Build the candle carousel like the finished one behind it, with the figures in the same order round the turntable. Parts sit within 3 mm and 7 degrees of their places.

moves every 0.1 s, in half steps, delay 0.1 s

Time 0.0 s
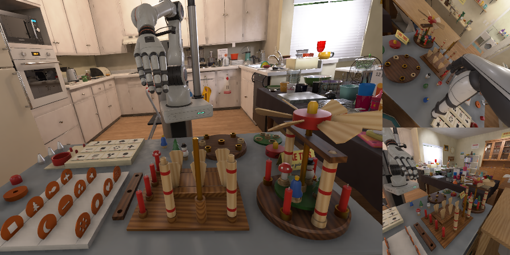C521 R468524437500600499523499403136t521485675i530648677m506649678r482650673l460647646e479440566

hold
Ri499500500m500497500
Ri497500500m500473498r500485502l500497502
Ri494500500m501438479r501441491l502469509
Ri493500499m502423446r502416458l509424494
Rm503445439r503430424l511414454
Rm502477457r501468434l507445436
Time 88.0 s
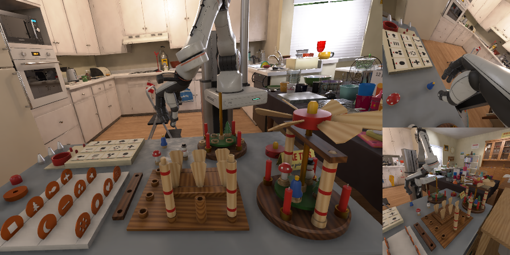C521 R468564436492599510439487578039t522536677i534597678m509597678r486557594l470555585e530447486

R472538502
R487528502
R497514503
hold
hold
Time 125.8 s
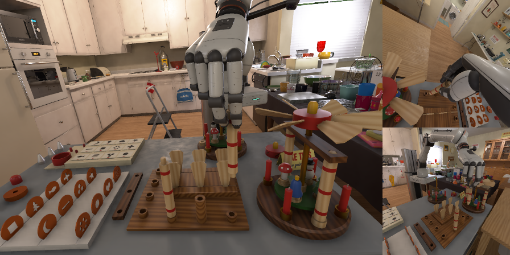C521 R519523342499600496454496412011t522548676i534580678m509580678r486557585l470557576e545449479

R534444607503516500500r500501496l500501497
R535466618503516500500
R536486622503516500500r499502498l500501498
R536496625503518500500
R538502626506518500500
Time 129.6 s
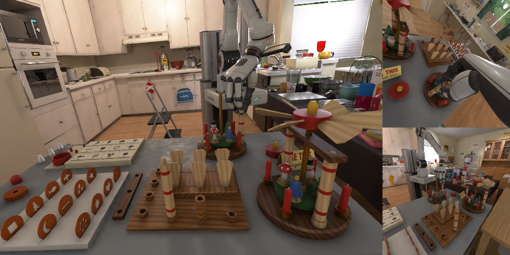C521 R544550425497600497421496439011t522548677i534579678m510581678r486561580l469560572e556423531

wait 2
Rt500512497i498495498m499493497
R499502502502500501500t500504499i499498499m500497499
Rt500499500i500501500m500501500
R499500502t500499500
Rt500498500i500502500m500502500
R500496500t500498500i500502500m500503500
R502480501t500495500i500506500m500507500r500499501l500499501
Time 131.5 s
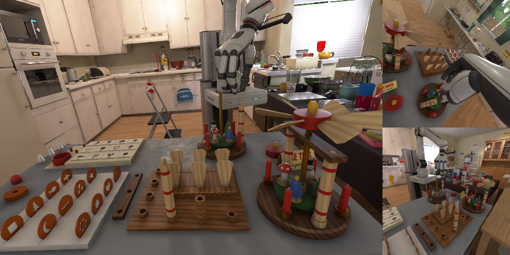C521 R535527411498600498424497436034t521539677i534594678m509594678r486557592l470556582e554423530

R428500400497490500500l500500502
R428504400497490500500
R430504401496490502500
R428504400496488502500
R431504402496488502500
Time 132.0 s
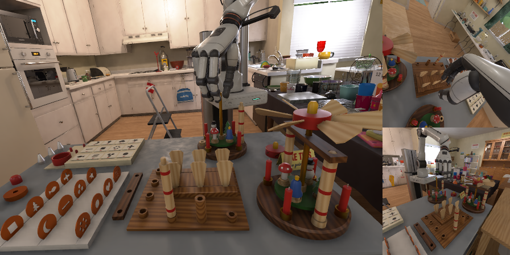C521 R515527383498600499430498428034t521539677i534594678m509594678r486557594l469556584e548430506

R431504402496490502500
R430506401496490502500
R430508401494490500500
R430510401494490500500
R438516413496492502500
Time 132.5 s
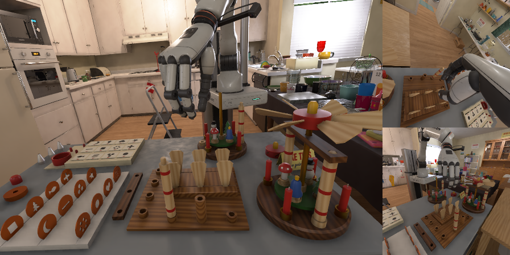C521 R496529356498600499438498421034t521539677i534594678m509594678r486557594l469556584e538447483

R444522421496494502500
R455530434496496502500
R462540446496496502500
R475548462
R490550481
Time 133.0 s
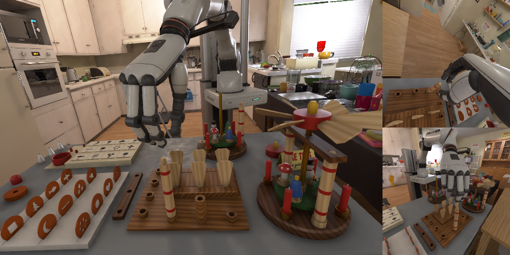C521 R482538338498600499443498418034t521539677i534594678m509594678r486557594l469556584e529471467

R500548494
R503548500497500500500
R502546501
R502538501
R502524501
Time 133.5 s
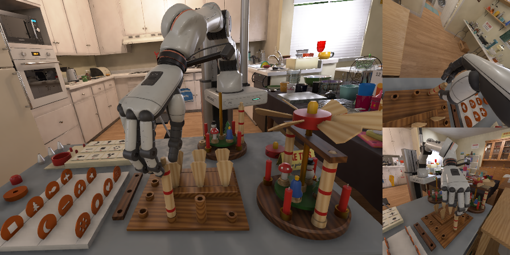C521 R482551336498600498443497418034t521539677i534594678m509594678r486557594l469556584e529475465

hold
hold
R502496504
hold
hold
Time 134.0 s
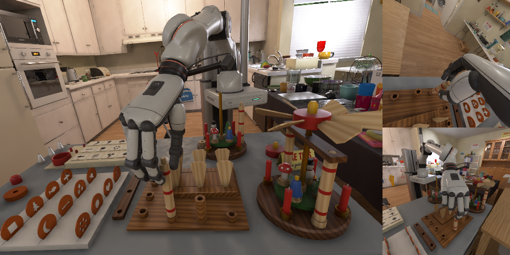C521 R482554336498600497443497418034t521539677i534594678m509594678r486557594l469556584e529475465

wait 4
Rt500506500i499495500m500494500
hold
Rt500506500i500495500m500494500
Rt500505500i500495500m500494500
Rt500505500i500495500m500494500
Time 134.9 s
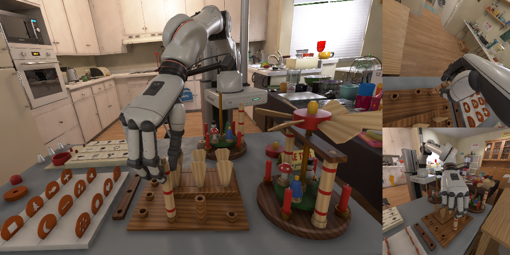C521 R482554336498600497443497418020t522546677i534588678m509587679r486557594l469556584e529475465

Rt500505500i500495500m500494500
Rt500506500i500494500m500493500
Rt499500499i500494500m499499499
R503496503t500505498i500498499m499497498
Rt500511496i499497498m499495497r500501498l501500498
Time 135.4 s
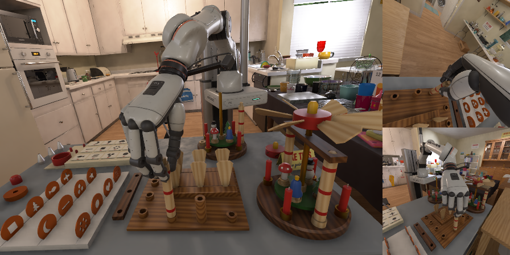C521 R482554336498600497443497418013t521547677i534582679m509582678r486557594l469556584e529475465

Rt501515496i499497498m500494497r500500496l501501496
R500494503t501513497m500494498r500500496
R500478503i499495499r500500496l501501496
R500458503i499495498r500500496l501501497
R503432508500502500500i499494498m500493497r500500496l500501497
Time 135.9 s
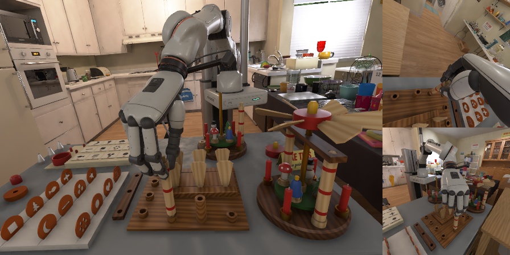C521 R482549336498600497443497418011t522550677i534583678m509582679r486557588l470557579e529473466

R504416517500504500500t501511497r499501496l500501497
R511410536500508500500t501512496r499501496l500501497
R517418560500510500500t501514496i498494498m499492497r500501496l500501497
R521434579500510500500t501512496m499493497r500501496l500501497
R523454592502510501500t501513496m499492497l500501497
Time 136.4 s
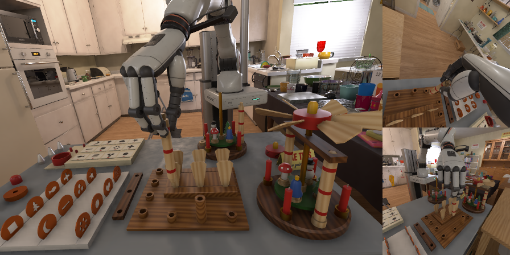C521 R485528348498600496437496422011t522550677i534583678m509582678r486558582l469559574e533454478

R526474600503512500500t501515496i499493498r499502498
R530488609504514498500t501516495i499492497m500492496
R532496618504516498500r499502499
R532504621503516500500t501515495r500502499
R531508623503516500500
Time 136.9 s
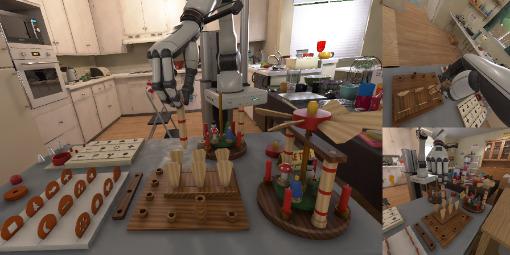C521 R492525377497600496427495431010t522551677i534583678m509581678r485560579l469560572e542433501

R531510626506516500500
R529508621506516500500
R532514624506516500500
R531522623504514498500
R529532616504512498500
